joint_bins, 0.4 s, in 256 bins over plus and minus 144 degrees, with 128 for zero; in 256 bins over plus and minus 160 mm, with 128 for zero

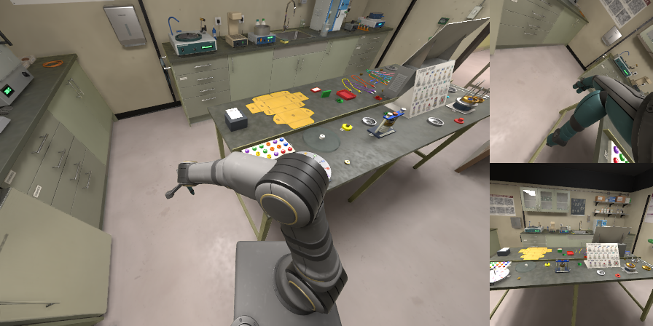R joints -42 21 13 107 -50 21 62, 378 392 132, 4 4 -100, 83 56 5, 81, tips 12 -15 101, 18 94 101, 3 94 103. Torso joints 570. Base. Head 0 50. Camera 15 159 688, 64 0 -77, 0 -100 0

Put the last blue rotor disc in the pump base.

128 128 128 128 128 128 128 253 128 128 128 128 128 128 128 128 128 128 138 207 116 128 128
